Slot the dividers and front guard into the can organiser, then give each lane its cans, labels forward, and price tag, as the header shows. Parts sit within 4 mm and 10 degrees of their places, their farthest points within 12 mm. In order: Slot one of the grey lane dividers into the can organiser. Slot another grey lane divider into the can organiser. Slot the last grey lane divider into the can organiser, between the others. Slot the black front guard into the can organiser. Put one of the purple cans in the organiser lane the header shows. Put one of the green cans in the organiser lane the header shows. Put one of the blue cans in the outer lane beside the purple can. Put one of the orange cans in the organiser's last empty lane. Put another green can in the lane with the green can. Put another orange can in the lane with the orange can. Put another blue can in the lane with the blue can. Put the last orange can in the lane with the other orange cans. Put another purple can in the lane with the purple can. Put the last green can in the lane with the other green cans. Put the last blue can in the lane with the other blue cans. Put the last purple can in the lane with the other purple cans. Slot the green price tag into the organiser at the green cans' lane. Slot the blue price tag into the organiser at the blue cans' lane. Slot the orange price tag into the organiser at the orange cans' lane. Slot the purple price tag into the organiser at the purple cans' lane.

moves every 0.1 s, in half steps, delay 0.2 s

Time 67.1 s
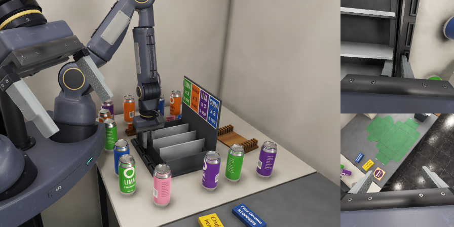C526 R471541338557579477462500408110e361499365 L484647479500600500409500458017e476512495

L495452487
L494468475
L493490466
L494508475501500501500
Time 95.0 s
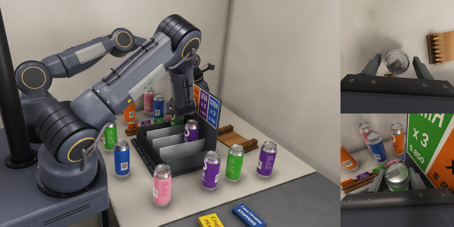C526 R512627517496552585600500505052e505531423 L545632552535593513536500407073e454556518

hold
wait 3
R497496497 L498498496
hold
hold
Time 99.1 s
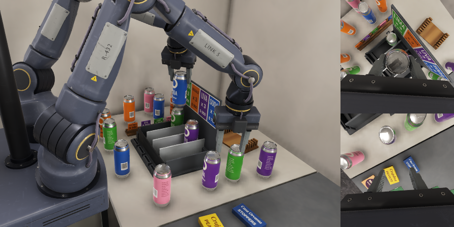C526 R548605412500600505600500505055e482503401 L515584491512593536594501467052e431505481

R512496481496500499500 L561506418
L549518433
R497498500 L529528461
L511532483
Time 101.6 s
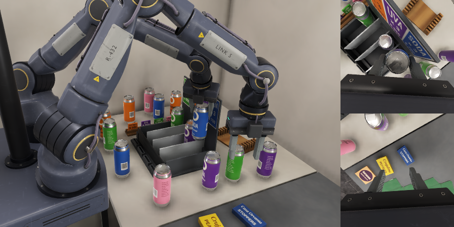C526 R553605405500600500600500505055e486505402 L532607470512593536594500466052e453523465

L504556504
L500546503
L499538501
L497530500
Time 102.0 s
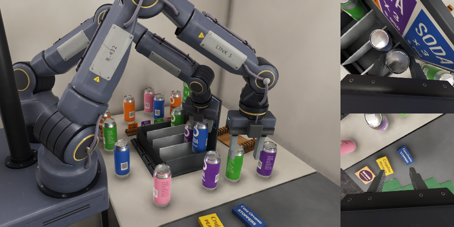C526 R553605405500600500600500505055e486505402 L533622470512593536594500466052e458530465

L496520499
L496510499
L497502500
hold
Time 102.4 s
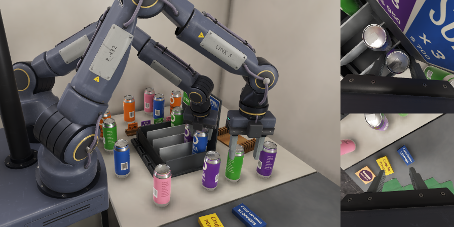C526 R553605405500600500600500505055e486505402 L533629471512593536594500466052e461533465

hold
L497500500499500499510
L497500500499500499508
hold
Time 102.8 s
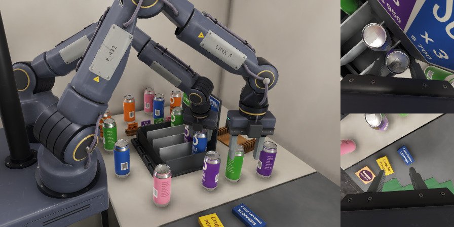C526 R553605405500600500600500505055e486505402 L533630470512593535594500466052e461533465

hold
L499500501500500500500
hold
L496490502
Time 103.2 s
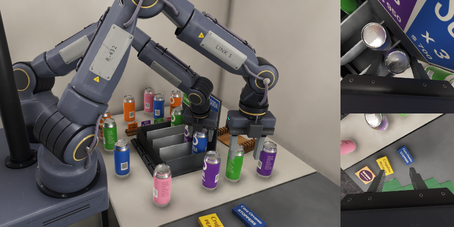C526 R553605405500600500600500505055e486505402 L533630470513593535594500466060e461533465

L497474500
L497446500
L497420500
L497398500
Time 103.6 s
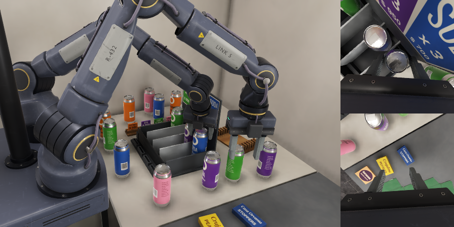C526 R553605405500600500600500505055e486505402 L533627471513593535594500466060e460532465

L497386500500498500500
L494380503
L492380506500496500500
L488382513
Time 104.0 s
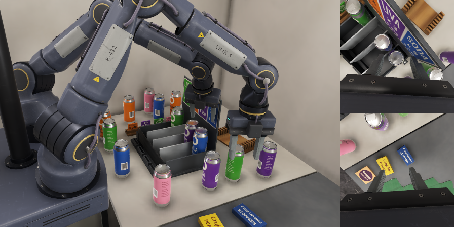C526 R553605405500600500600500505055e486505402 L533606471513593535594500467060e455525466

L484382520
L477390530500498500500e470470524
L467404543500496500500
L458428556500496500500
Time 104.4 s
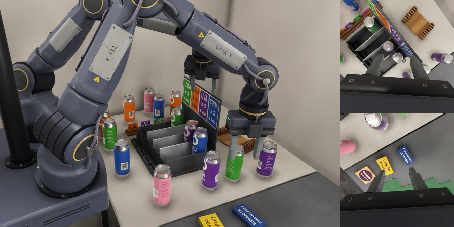C526 R553605405500600500600500505055e486505402 L531582474512593535595500468060e448517468

L448450569500496500500
L440476581500496500500
L433500591500496500500
L435524592
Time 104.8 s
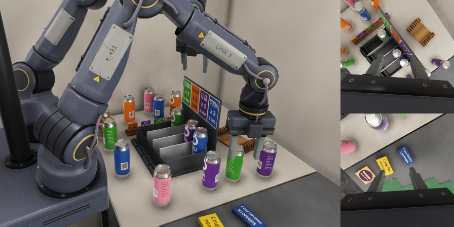C526 R553605405500600500600500505055e486505402 L523569486512593535596499471060e440510474

L435538592500496500500
L442546588500496500500
L449552592500496500500
L459556593500496500500
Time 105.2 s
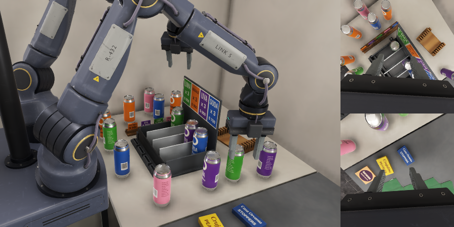C526 R553605405500600500600500505055e486505402 L510574504511593536596499473060e428504484

L466558594
L476560596500496500500
L486562594
L497566593
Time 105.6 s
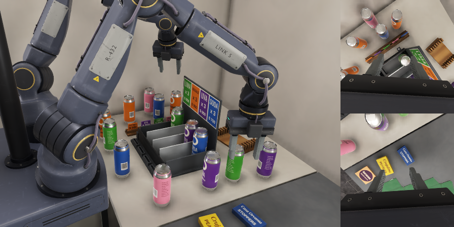C526 R553605405500600500600500505055e486505402 L502586524510593536597499475060e424504492

L504568595500498500500
L514570593
L522568590501498499500
L528568587
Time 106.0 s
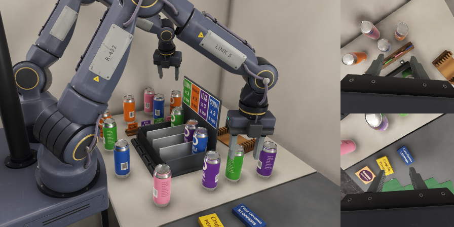C526 R553604405500600500600500505055e486505402 L503600543509593535597500477060e429510500

L532564580
L529552566
L524536545
L515518525
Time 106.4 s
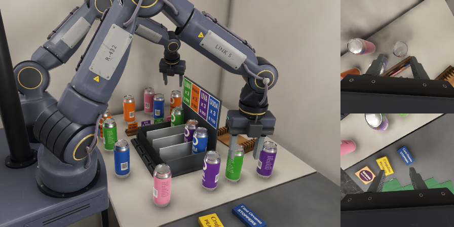C526 R553604405500600500600500505055e486505402 L509614561509593536597500478060e439523509

L505508510
hold
hold
hold
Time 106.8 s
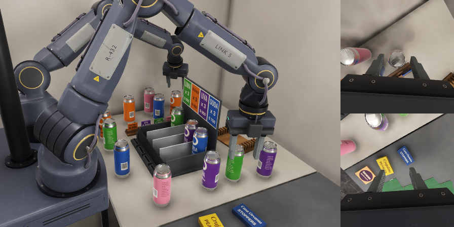C526 R553604405500600500600500505055e486505402 L512618566509593536597499478060e443530512

hold
hold
L500498497
hold
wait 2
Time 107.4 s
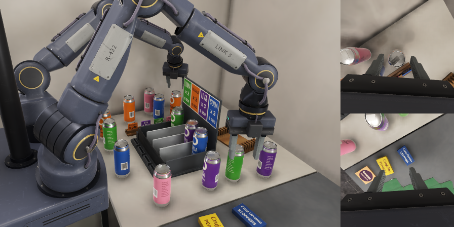C526 R553604405500600500600500505055e486505402 L512618565509593536597499477060e443530512

L497512500500500500513e503512508
L497528500e507520510
L497550500e516528509
L499558499e519530507
L497554500e519530507
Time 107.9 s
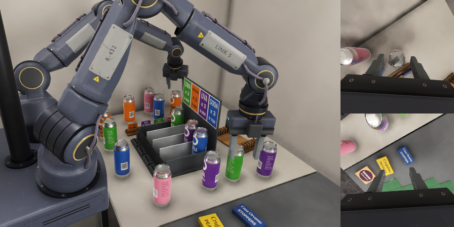C526 R553605405500600500600500505055e486505402 L512621565509593536597500477060e443531513

L497538500501500501500e514524505
L499518499
hold
hold
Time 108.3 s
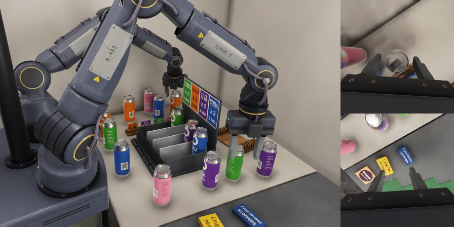C526 R553604405500600500600500505055e486505402 L512631565508593536597500478073e446536514

hold
R499498499500500500518 L497498500500500500474
hold
hold
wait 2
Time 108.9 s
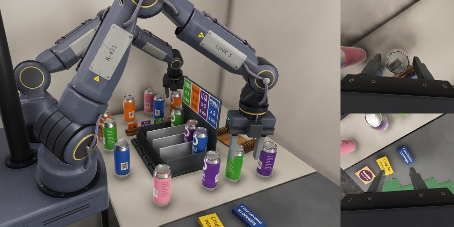C526 R553604405500600500600500505058e486505402 L512632565508593537597500478073e447537514

hold
hold
hold
R499500507500496500500 L499490499499500499494
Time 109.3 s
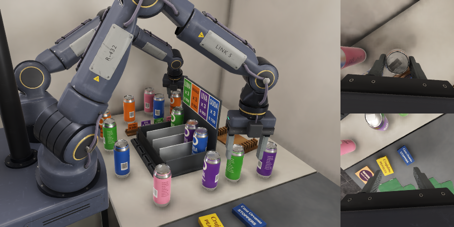C526 R553604405500600500600500505073e486505402 L512632565508593537597500478052e447537514

R502506521500490500500 L499476499
R506514544500478500500 L499448499
R509520566500460500500 L498420496501502499500
R511524579500444500500 L495396490
R514526582501436499500 L494384483500504500500
